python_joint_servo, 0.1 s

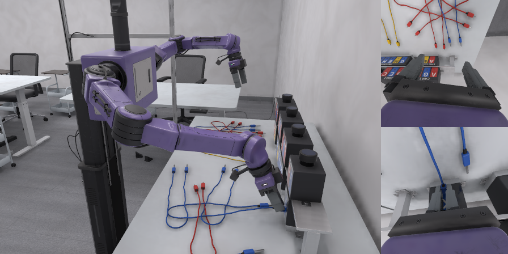R joints 75 51 88 77 -97 -60 51, 664 -330 907, 46 0 -89, 0 100 0, 13. L joints 142 78 46 109 -56 -91 41, 506 379 1114, 28 -8 -96, 24 97 0, 94. Torso joints 824. Base. Camera 562 -1085 1446, -20 91 -37, 98 21 -1
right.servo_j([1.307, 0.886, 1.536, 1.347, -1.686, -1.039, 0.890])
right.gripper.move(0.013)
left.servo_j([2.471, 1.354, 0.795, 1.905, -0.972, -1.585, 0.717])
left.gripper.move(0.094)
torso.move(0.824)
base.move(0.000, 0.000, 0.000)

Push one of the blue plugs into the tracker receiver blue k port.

right.servo_j([1.308, 0.885, 1.534, 1.346, -1.685, -1.039, 0.890])
right.gripper.move(0.000)
left.servo_j([2.471, 1.355, 0.795, 1.903, -0.972, -1.586, 0.714])
